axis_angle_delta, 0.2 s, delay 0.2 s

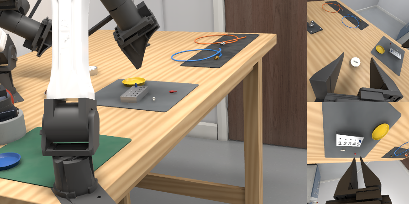R 333 46 84, 50 0 -86, 29 94 17, 14. L 285 341 120, 79 -33 -51, -34 -94 9, 75. Camera -127 -1014 389, 40 85 -33, 89 -45 -8

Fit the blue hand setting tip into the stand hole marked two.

right position: 0.0 2.7 -0.7; rotation: -0.75 -0.06 0.66 10.9
